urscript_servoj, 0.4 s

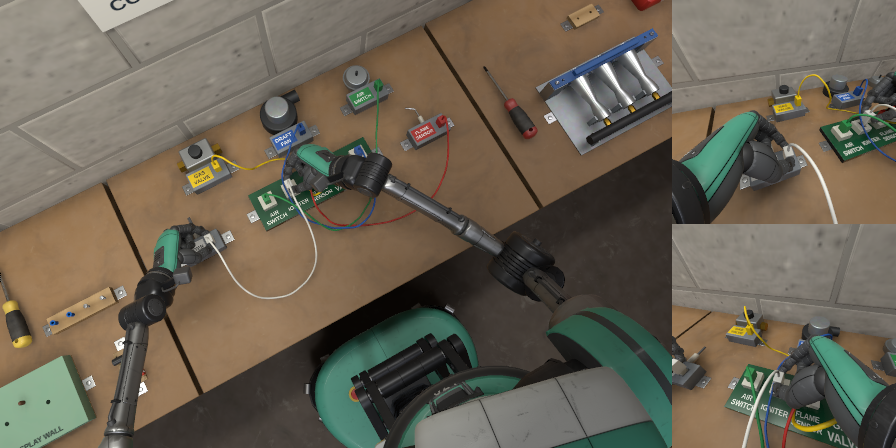R joints 40 12 -36 88 30 -59 51, 594 40 66, 1 60 -80, 100 -3 -1, 6, tips 15 31 124, 16 59 125, 7 45 63, -10 43 56, -22 42 51. L joints 93 67 -111 92 123 -19 8, 566 249 62, 0 -60 -80, -100 2 -2, 5, tips 15 -33 124, 16 -61 125, 7 -45 63, -10 -43 56, -22 -41 51. Torso joints 261. Base. Camera 279 103 1070, 18 -10 -98, -48 -88 0
servoj([0.6981, 0.2043, -0.6218, 1.5287, 0.5264, -1.0274, 0.8877]) # right
rq_move(240) # right
set_thumb([0.015, 0.031, 0.124]) # right
set_index([0.016, 0.059, 0.125]) # right
set_middle([0.007, 0.045, 0.063]) # right
set_ring([-0.010, 0.043, 0.056]) # right
set_little([-0.022, 0.042, 0.051]) # right
servoj([1.6286, 1.1731, -1.9453, 1.6015, 2.1401, -0.3340, 0.1423]) # left
rq_move(243) # left
set_thumb([0.015, -0.033, 0.124]) # left
set_index([0.016, -0.061, 0.125]) # left
set_middle([0.007, -0.045, 0.063]) # left
set_ring([-0.010, -0.043, 0.056]) # left
set_little([-0.022, -0.041, 0.051]) # left
set_torso([0.261])
set_base([0.000, 0.000, 0.0000])

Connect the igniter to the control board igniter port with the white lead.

servoj([0.6882, 0.2016, -0.6251, 1.5029, 0.5263, -0.9993, 0.8752]) # right
rq_move(255) # right
set_thumb([0.016, 0.047, 0.119]) # right
set_index([0.019, 0.042, 0.119]) # right
set_ring([-0.010, 0.043, 0.055]) # right
set_little([-0.021, 0.041, 0.051]) # right
servoj([1.5864, 1.1578, -1.9220, 1.5755, 2.1671, -0.3257, 0.1038]) # left
rq_move(255) # left
set_thumb([0.017, -0.048, 0.119]) # left
set_index([0.018, -0.047, 0.120]) # left
set_middle([0.006, -0.045, 0.063]) # left
set_little([-0.021, -0.041, 0.051]) # left
set_base([0.000, 0.000, 0.0002])
